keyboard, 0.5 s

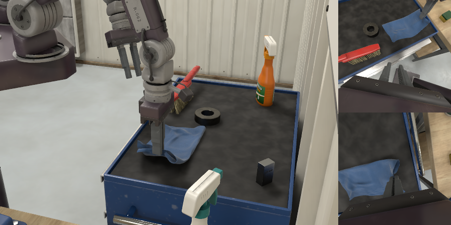R -27 569 907, 0 100 0, -34 0 -94, 3. L -113 494 1237, 23 91 -36, -84 0 -54, 25. Camera 626, 0 46 89, 100 0 0

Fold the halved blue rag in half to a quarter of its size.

R> d15 r47 w44 k8 j3 x3 L> w1
